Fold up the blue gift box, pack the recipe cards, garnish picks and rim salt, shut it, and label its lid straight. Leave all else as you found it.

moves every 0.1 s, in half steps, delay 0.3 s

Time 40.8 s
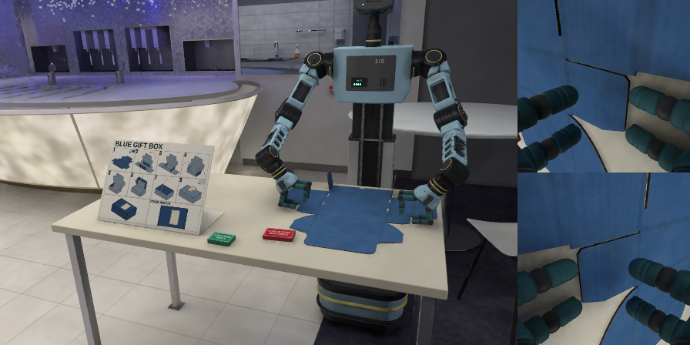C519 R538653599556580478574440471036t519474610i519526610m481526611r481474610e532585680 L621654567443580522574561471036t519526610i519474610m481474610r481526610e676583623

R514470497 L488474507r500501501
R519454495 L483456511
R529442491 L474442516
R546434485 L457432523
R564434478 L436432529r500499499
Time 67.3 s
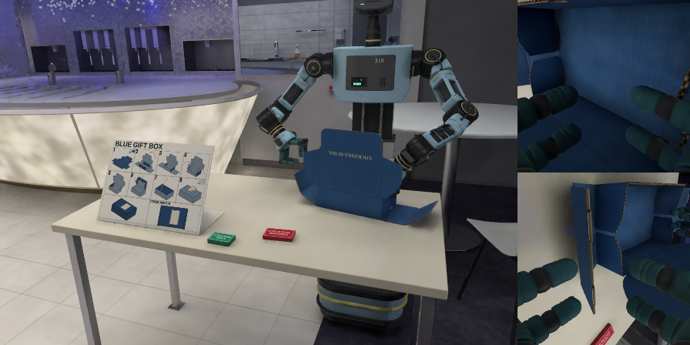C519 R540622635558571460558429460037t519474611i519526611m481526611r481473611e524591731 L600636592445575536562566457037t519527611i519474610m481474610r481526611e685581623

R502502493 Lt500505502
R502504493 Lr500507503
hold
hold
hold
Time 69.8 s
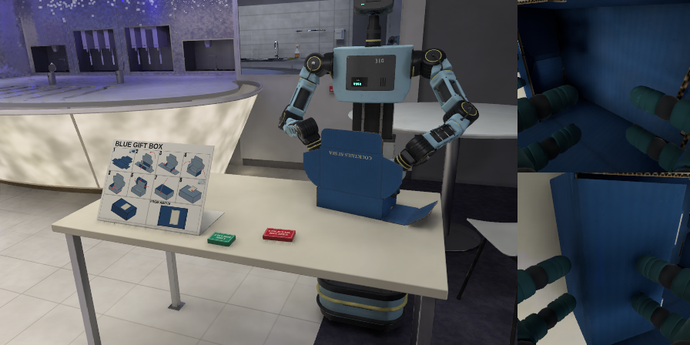C519 R567638616536590476574457449048t519468616i519532615m481532615r481468615e535598705 L600636592445575536562566457036t519526611i519474610m481474610r481526611e685581623

R504522494528500539500
R506522493526500535500m500501501
R504516494518500525500
hold
Lr500506503
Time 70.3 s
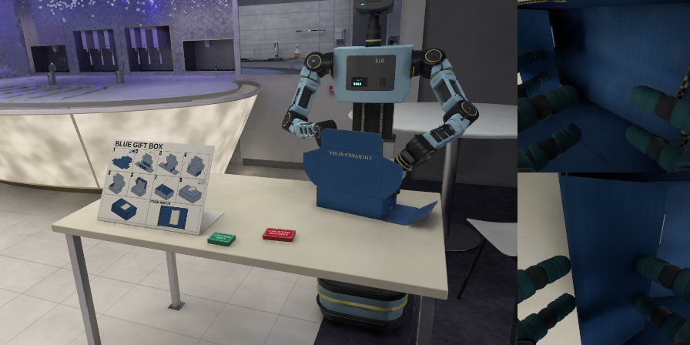C519 R567643616509599494582489444048t519468616i519532615m481532616r481468615e539596692 L600636592445575536562566457037t519527611i519474610m481474610r481526611e685581623

R501502497501500502500
hold
Lt500505502
R499504498t500504498i500494498m500494498r500506498
R496506501
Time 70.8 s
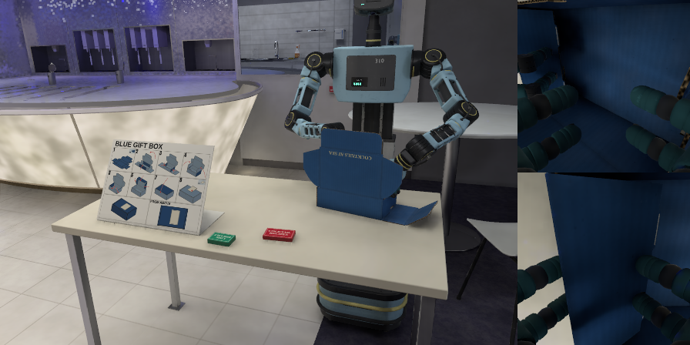C519 R567644615500600500582500443048t519468616i519532615m481533616r481468615e542595687 L600636592445575536562566457037t519527611i519474610m481474610r481526611e685581623

R494506502t500504499i500494498m500494498r500507498
R493506503t500504499i500495498m500495498r500507498
R493506503t500504498i500495498m500495498r500506497
R493508503t500504498i500495498m500495498r500506497
R491508505t500504498i500494497m500494497r500506497
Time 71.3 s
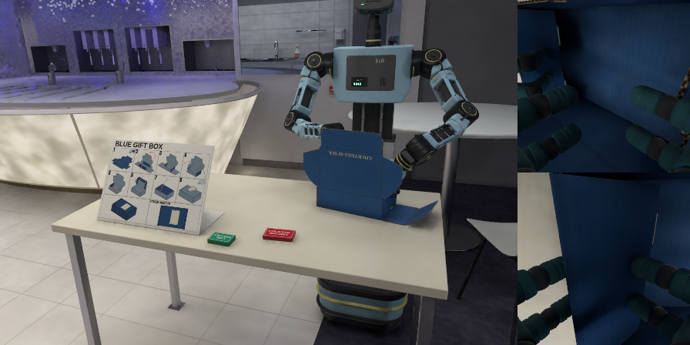C519 R567645616500600500582500443040t519471614i519528614m481528614r481472614e541595687 L600636592445575536562566457037t519527611i519474610m481474610r481526611e685581623

R491508505t500504498i500494497m500494497r500507497
R491508504t500504497i500494496m500494496r500507496
R491508504t500504495i500494494m500493494r500506494
R493506503t500500498i500498497m500498497r500501498
Rt500499500i500501500m500500499r500497500
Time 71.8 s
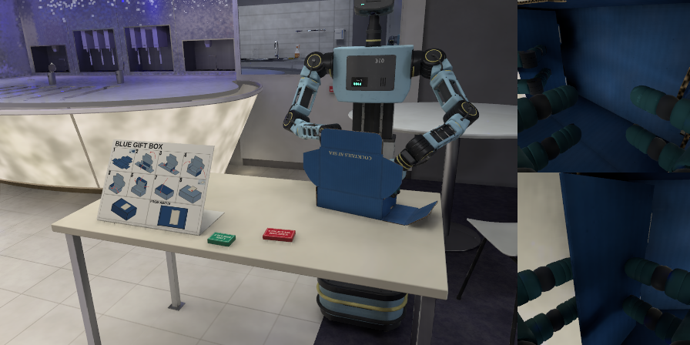C519 R565646617500600500582500443030t519477611i519523611m481523612r481478611e540595689 L600636592445575536562566457037t519527611i519474610m481474610r481526611e685581623

Ri500502501m500501500
Rm500501500
Rr500499500
R499502498 L499502498500500500500
hold
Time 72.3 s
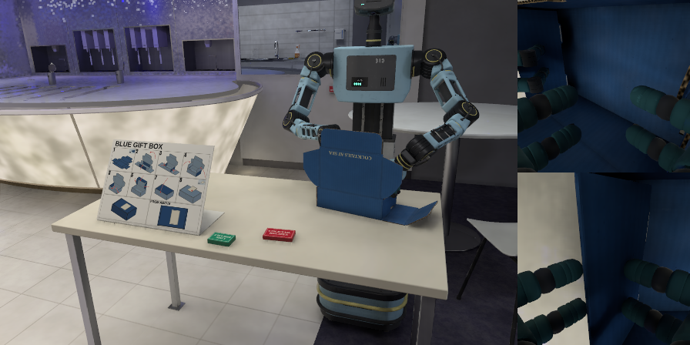C519 R564647618500600500582500443028t519478609i519522609m481522609r481478609e540595690 L600636592445575536562566457037t519527611i519474610m481474610r481526611e685581623

Lt500504501
Rm500499500
Lt500502499
Lt500502500
L501514508507502506500t500498499i500504499m500504499r500496499
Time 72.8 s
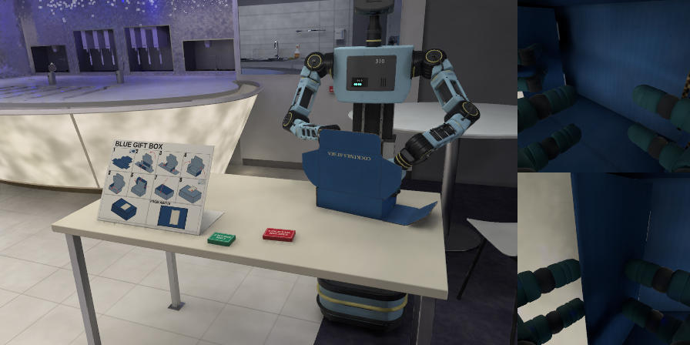C519 R564647617500600500582500443029t519478609i519522609m481523609r481478609e540595690 L600636591446577535563564456038t519528612i519474610m481474610r481529613e686581623

R498502505m500499500 L503526514512502508500t500495498i500508497m500508497r500491497
L504532516512502510500t500493497i500510496m500510496r500489495
Ri500499500 L503532514511502507500t500495497i500506497m500506497r500493496
R499504503 Lt500501501i500499500m500499500r500501500
Rm500498499 Lt500505503i500496502m500496502r500506503
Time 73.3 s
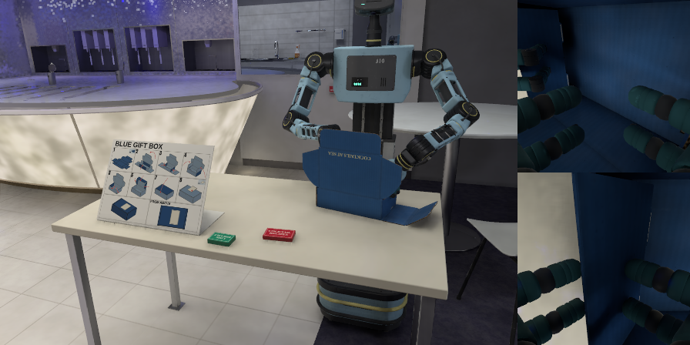C519 R564647618500600500582500443029t519478609i519523609m481523609r481478609e540595690 L600636592444574537561567457029t519523610i519478609m481478609r481522610e685581623

Lt500506503i500495502m500495502r500508504
Ri500498500m500497499 Li500496502m500496502
Rt500505500i500499500m500499500r500504501 Lt500506503i500496501m500496501r500508504
R498504501 Lt500506503i500497501m500497501
R498506501t500505500r500505501 Lr500507504
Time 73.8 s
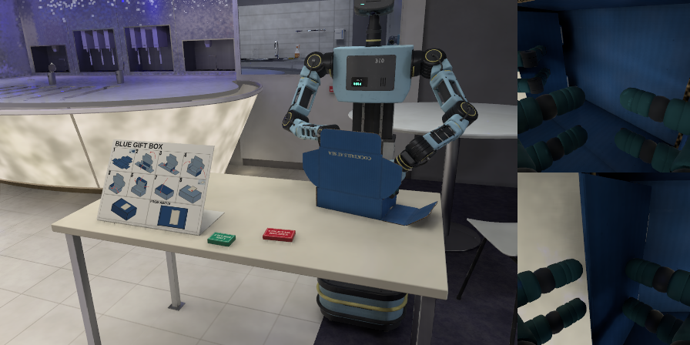C519 R564647618500600500582500443030t519478609i519523609m481523609r481478609e539595690 L600637592445575537561566457025t519519607i519478609m481478609r481517606e684581623

R496510501t500505500m500500499r500505500
R497512503t500505500r500506500 Lt500505503m500499501r500505504
R497512503t500505500r500506500 Li500499501
R497512503t500505500m500500501r500505500
R496512501t500500499r500506500
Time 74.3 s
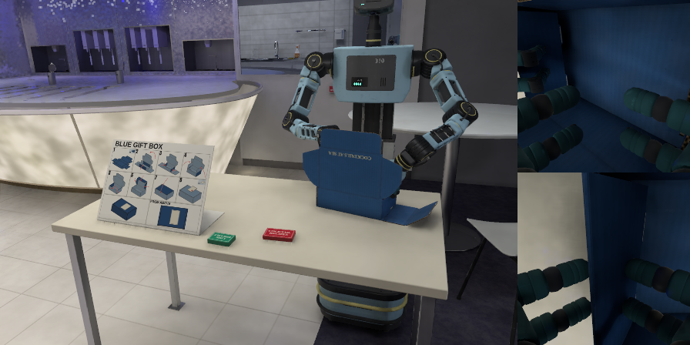C519 R564648618500600500582500443022t519484609i519523609m481523609r481483610e539595690 L600637592446575537561566457030t519521608i519475610m481475610r481521607e684581623

R498514501t500501499i500496499m500497500r500503498
R498516501t500505496i500489495m500490495r500508494
R499518503t500509493i500484490m500485490r500513488
R497516503t500509493i500484490m500484490r500514488
Rt500507495m500487492r500512491 Lr500504503
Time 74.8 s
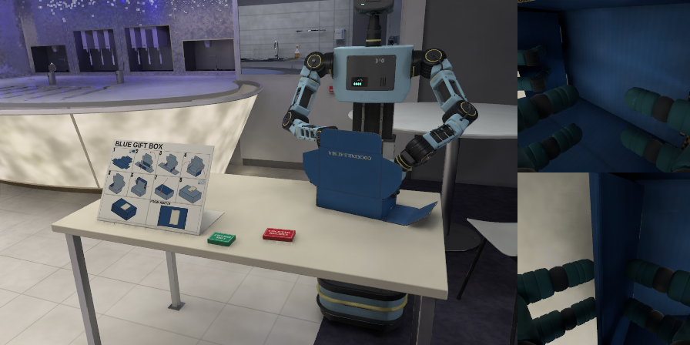C519 R563649618500600499582499443018t519488609i519522608m481522608r481489609e539596691 L600637592446575537561566456031t519522608i519474611m481475611r481522608e684581623

R500508500t500505497i500487492m500488493r500510494
Rt500504498r500508496
Rt500504499
hold
hold
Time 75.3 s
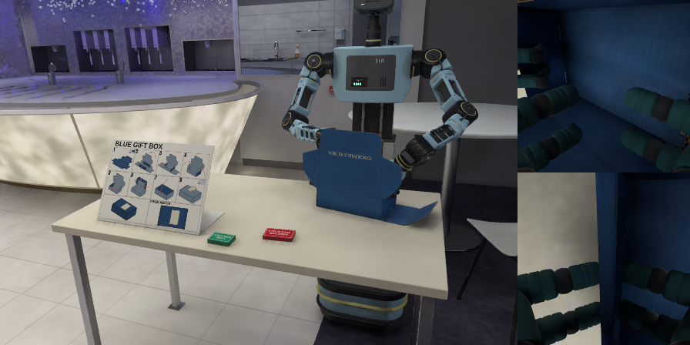C519 R563650619500600500582500443009t519493604i519518606m481518606r481493604e539596691 L600637592446575537561566456032t519522608i519474611m481475611r481522608e684581623

R497522503509500512500t500503499i500489493m500490494r500507498
R493536505517500521500t500502500i500491494m500492495r500505499
R491548505517500523500t500501501i500493496m500494496r500503501
R493552505513498518500i500496499m500497499r500503500
R495548504i500499502m500500502
R495542504504500505500i500500502m500501502r500502499
R495536504t500500499
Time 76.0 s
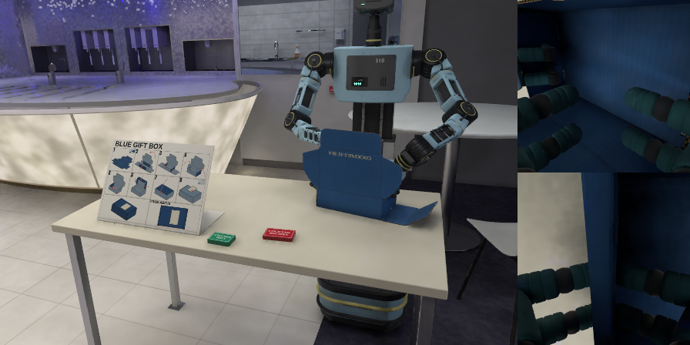C519 R562654619490599506581512443005t519493605i519514603m481514603r481494605e541595688 L600637592446575537561566456032t519522608i519474611m481475611r481522608e684581623

R495536504t500499500i500501502m500501502
R495536504r500501500
hold
L502528510
R495530504t500502500i500498501m500498500r500504500
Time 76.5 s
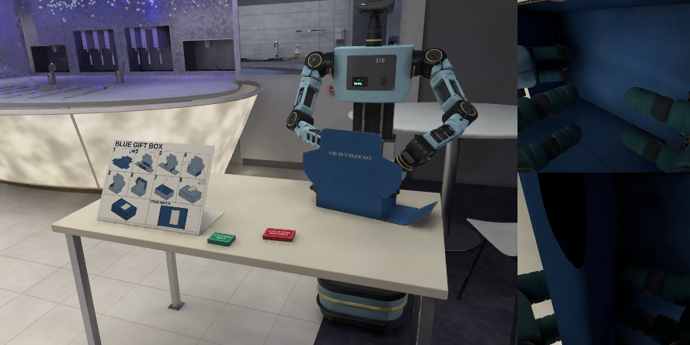C519 R562657619487599508581516443007t519492605i519514604m481515605r481493604e544595686 L600637592446575538561566456032t519522608i519474611m481475611r481523608e684581623

hold
hold
Rt500503499i500497499m500497499r500505498 L491526516
Rt500506497i500492496m500492496r500509495 L483522523
R495524504500498496500t500507496i500491494m500491494r500511493 L483504523
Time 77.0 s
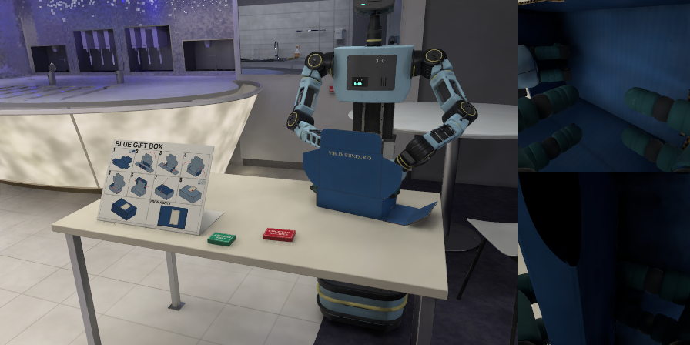C519 R562657619486599509581516443006t519492606i519514605m481515606r481493605e544595685 L600637592446575538561566456032t519522608i519474611m481475611r481523608e684581623

R494518502498498494500t500506496 L494480513
R496508501497498493500 L521454492
R496498500495498491500 L548434473t500502501i500499500m500499500
R497496499495496491500 L574440463503496503500
R498496501497494493500 L594456465502494499500r500501500
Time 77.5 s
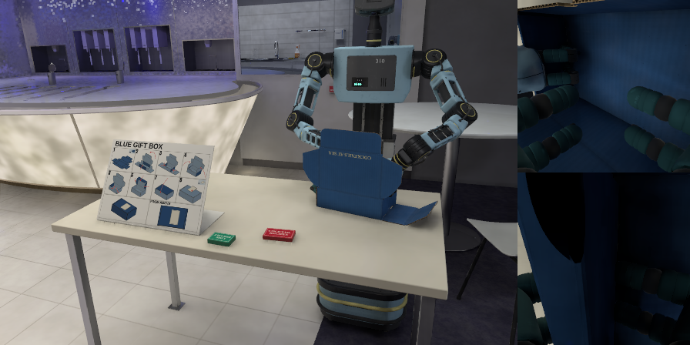C519 R562657619487599508581515444004t519493606i519513605m481514605r481493605e543595686 L598635594445573539560568458034t519525610i519474611m481475611r481525610e684582623

R501496502499490496500 L608482474499490498500
R501496504499486498500 L617500486499486496500e586480523
R501498502500482500500 L619512491498484494500e588478529
R501500502500482500500 L619518493497482493500
R498502501499482498500 L617520492497482493500
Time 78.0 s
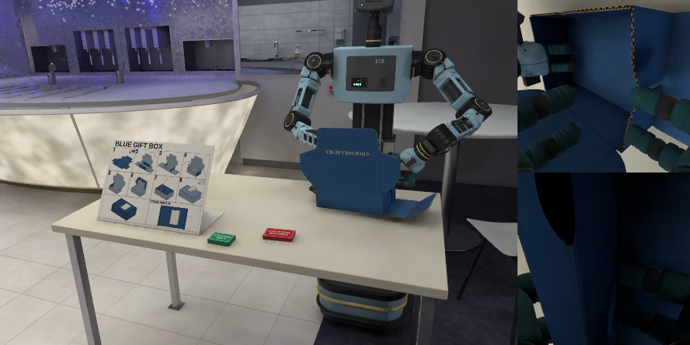C519 R561657619491599505585511448004t519493607i519514605m481514606r481494606e541595688 L618626587442573536562568462036t519526610i519474611m481474611r481526610e700578625

R498500501499482498500 L617522492496482491500
R498500501499482498500 L616520495496484491500
R501500502499484498500 L612520496497484493500
R501504502499488498500 L584514496498488494500
R501506502 L551508500
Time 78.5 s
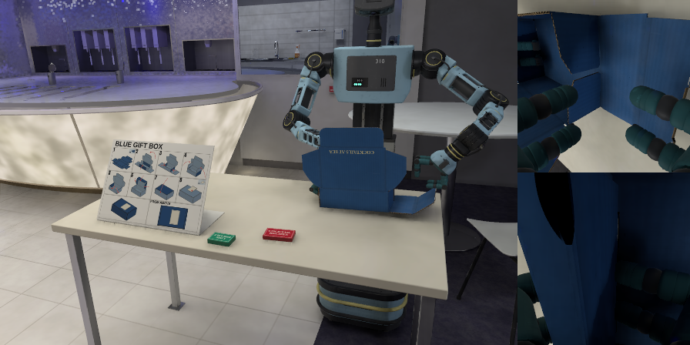C519 R561657619490599505591511460004t519493607i519514605m481514606r481494606e540595688 L643630585442577527570564469036t519526610i519474611m481474611r481526610e718572632

R498514501498496501500 L520504501
R496520501 L505502502499498498500
R497520503
R497520503
hold
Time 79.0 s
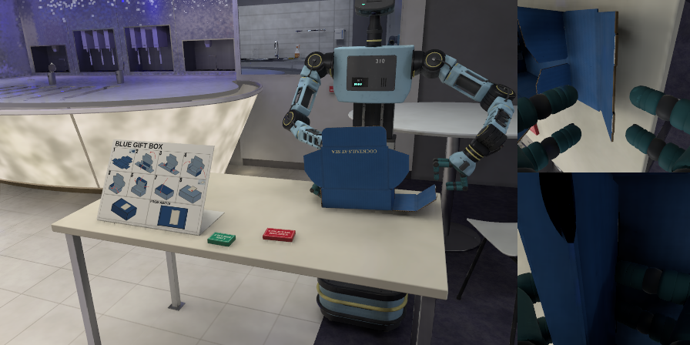C519 R562657619490599503593511465004t519493606i519513605m481514606r481494606e540595688 L655631584442578523573562473036t519526610i519474611m481474611r481526610e723568636

L497500499
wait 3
L497500499
L495500498
hold
L495502498
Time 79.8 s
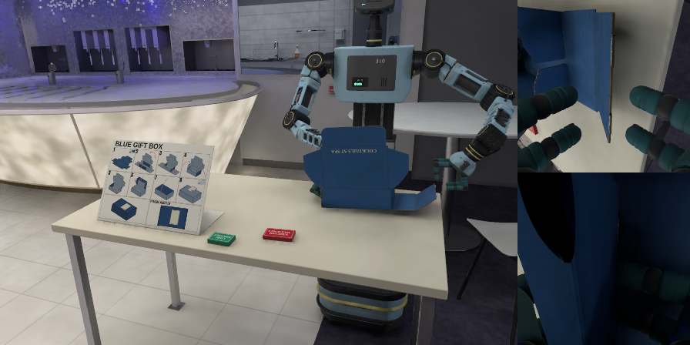C519 R562657619490599503593510465004t519494606i519513605m481514605r481494606e540595688 L655632584442579522574562473036t519526610i519474611m481474611r481526610e723569636

hold
L497500499
hold
hold
R497512503t500503498i500496497m500496497r500505496
R499504503t500499500i500499500m500499500r500499500
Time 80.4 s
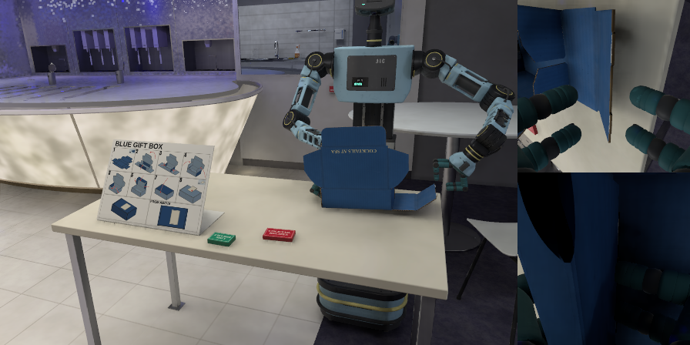C519 R562657619490599503593510465004t519493606i519513605m481514605r481494606e540595688 L655632584442579522574562473036t519526610i519474611m481474611r481526610e723569636

R499496503t500498500i500502500m500502500r500498500
R499490503t500496500i500504500m500504500r500496500
Rt500491501i500507501m500507501r500491501
Rt500489501i500508502m500509502r500489501
R500496504i500503503m500504503r500491502
Rt500496501i500499502m500498502
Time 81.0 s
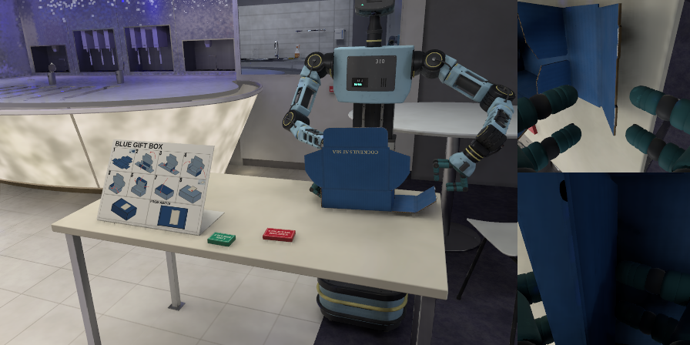C519 R562657618490599503593511465011t519490607i519516605m481517606r481490607e539595688 L654632583442579522574562473036t519526610i519474611m481474611r481526610e723569636

Rt500500501i500497502r500499501
Ri500498501m500497501r500500501
hold
hold
hold
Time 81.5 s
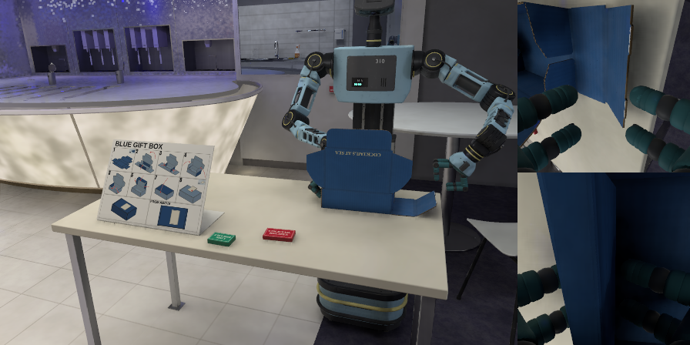C519 R562656619490599503593510465022t519481609i519519609m481519609r481481609e539595688 L654632584442579522574562473036t519526610i519474611m481474611r481526610e723569636

hold
R498498505
hold
hold
R498500505
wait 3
R500500500498498494500t500505500i500495500m500495500r500505500
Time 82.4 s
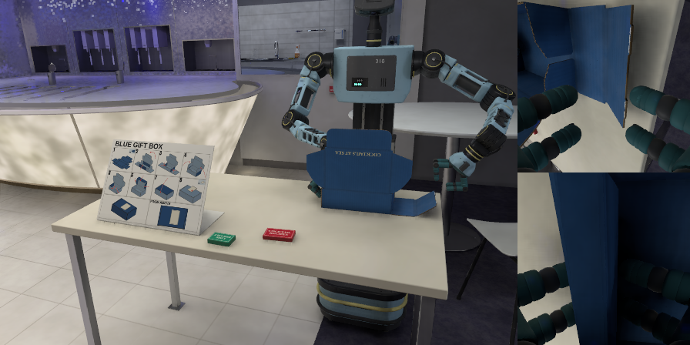C519 R561656619490599503593510465022t519481609i519519609m481519609r481481609e539595689 L654632584442579522574562473036t519526610i519474611m481474611r481526610e723569636

R500500500496498489500
R497504499495496487500t500505500i500495500m500495500r500505500
R496508501496498489500t500505500i500495500m500495500r500505500
R498514501497498493500t500505500i500495500m500495500r500505500
R499520503t500505500i500495500m500497500r500505500
R499522503t500499500i500501500m500501500r500505500
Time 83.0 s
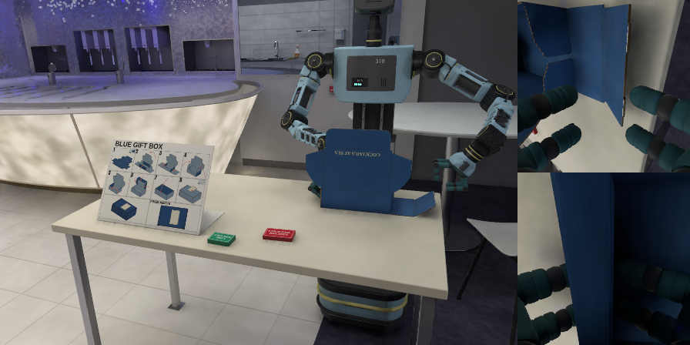C519 R561656619496600501594504467011t519487609i519514609m481514609r481486609e538595690 L654632584442579522574562473036t519526610i519474611m481474611r481526610e723569636

R499524503t500501499i500499499m500498499r500502499
Rt500503498i500496497m500495497r500504497
Rt500505497i500493496m500492495r500506495
Ri500493496
hold
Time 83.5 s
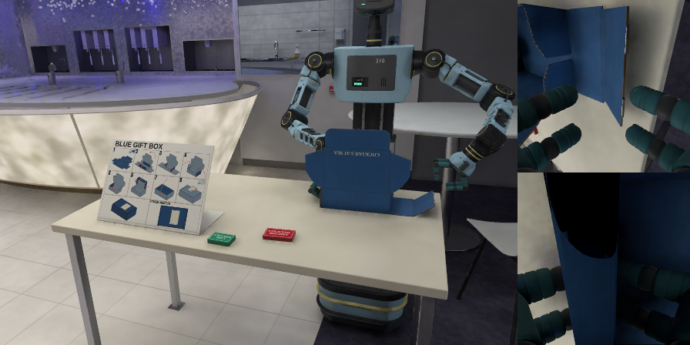C519 R561657619498600500594502467007t519489609i519512609m481512609r481490609e538595690 L655632584442579522574562473036t519526610i519474611m481474611r481526610e723569636

hold
L489528511500498500500
L480558520500494500500
L476584522
L477588517
L478568510
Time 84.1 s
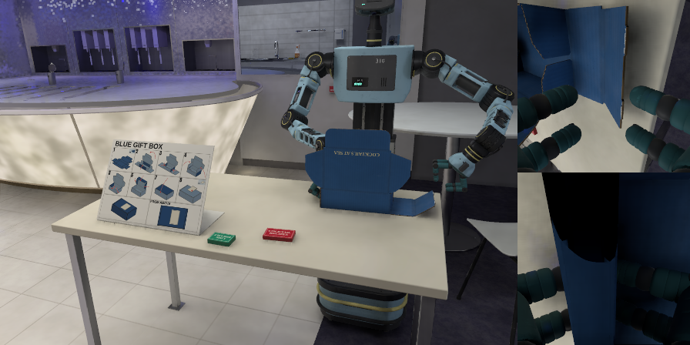C519 R561657619498600500594502467005t519489609i519510608m481510609r481490609e538595690 L654634585442579522574562473036t519526610i519474611m481474611r481526610e722569636

L474542510
L454530515
L432530524e474520493
L418520527
L416502527
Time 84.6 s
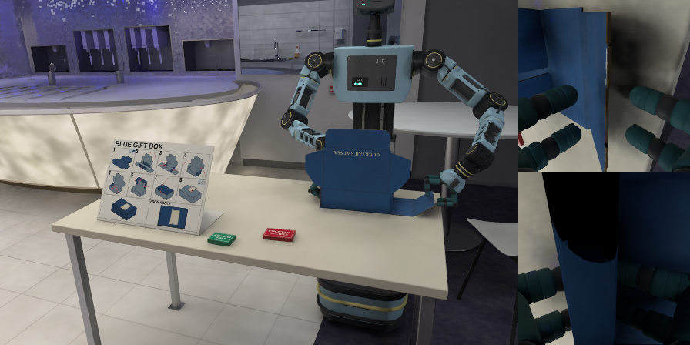C519 R561657619498600500594502467005t519489609i519510608m481510609r481490609e538595690 L649648588442578521574562475036t519526610i519474611m481474611r481526610e718576637

L429472522
L442446518
L449430517
L443428519
L433434521503500503500
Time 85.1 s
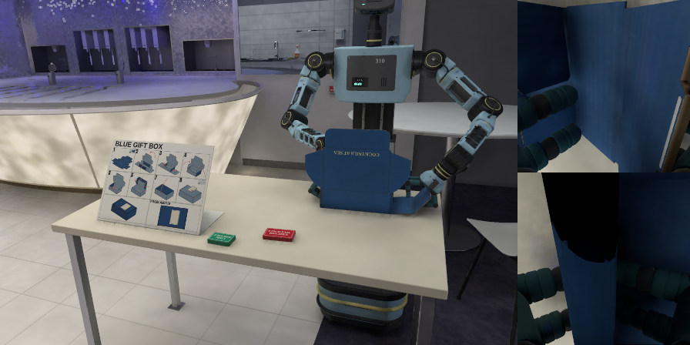C519 R561657619498600500594502467005t519489609i519510608m481510609r481490609e538595690 L634649593442579521575562475036t519526611i519474611m481474611r481526610e713580636

L424446525505502507500r500501501
L416460527504502511500t500501501
L422468525505500513500
L456478513504500511500
L497480499r500501501
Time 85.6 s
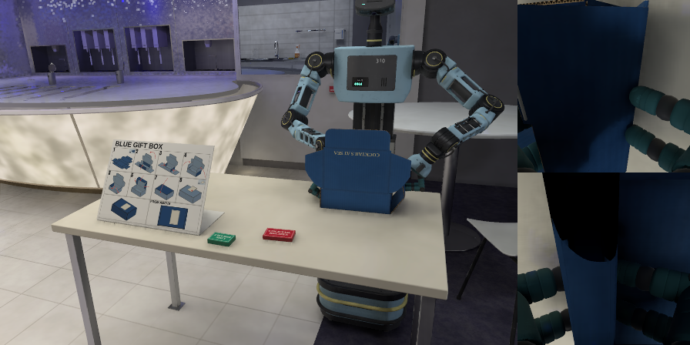C519 R561657619498600500594502467005t519489609i519510608m481510609r481490609e538595690 L620634598440577521573563475036t519526610i519474611m481474611r481526610e711579633

L535464485502500506500
L560446477
L582448469501500504500
L600462464502502506500
L619486457503502507500
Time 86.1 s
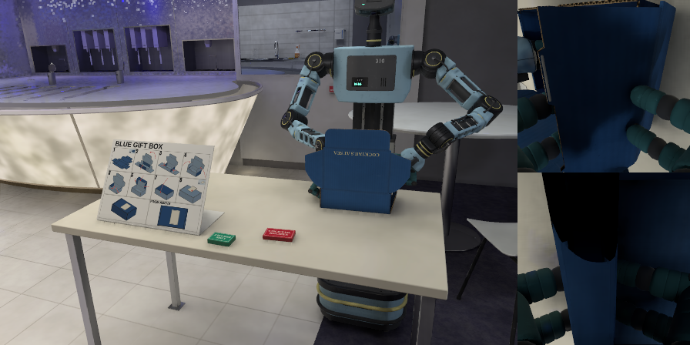C519 R561657619498600500594502467005t519489609i519510608m481510609r481490609e538595690 L618628598436574522570568477037t519527611i519474611m481474611r481527611e711579633

L624504455505500509500r500499499
L592510465
L549508482501500504500e511486502
hold
hold
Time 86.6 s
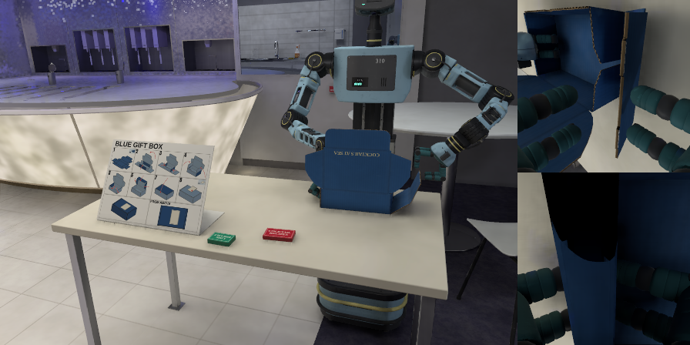C519 R561657619498600500594502467005t519489609i519510608m481510609r481490609e538595690 L641623591433570524566571478037t519527611i519474611m481474611r481527611e722570637

L497500499
hold
L507522495503500501500t500505504i500494505m500494505r500506505
L524560489505500507500
L525596488504500511500i500495504m500495504
L515614494505500513500
